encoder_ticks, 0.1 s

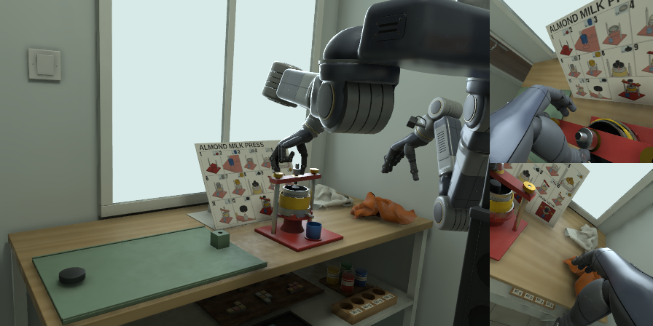R joints 37 28 -3 120 24 -113 -19, 415 -348 222, 0 0 -100, 100 1 0, 96, tips 15 -12 123, 21 106 124, 4 106 125, -13 107 122, -28 104 102. L joints -16 94 -106 46 70 -95 112, 591 -44 213, 0 0 -100, -64 -77 0, 60, tips 16 -6 124, 24 -81 126, 6 -82 125, -10 -40 66, -21 -39 60. Torso joints 573. Base. Camera -410 696 452, 85 -49 -18, -49 -87 6
2473,2362,2016,3408,2316,758,1833,96,15,-12,123,21,106,124,4,106,125,-13,107,122,-28,104,102,1868,3122,836,2573,2845,971,3319,60,16,-6,124,24,-81,126,6,-82,125,-10,-40,66,-21,-39,60,573,0,0,2048

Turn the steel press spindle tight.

2473,2362,2016,3406,2316,760,1832,96,15,-12,123,21,106,124,4,106,125,-13,107,122,-28,104,102,1881,3120,838,2567,2839,978,3302,44,12,-13,124,24,-82,126,6,-82,125,-10,-40,66,-21,-39,60,573,0,0,2048
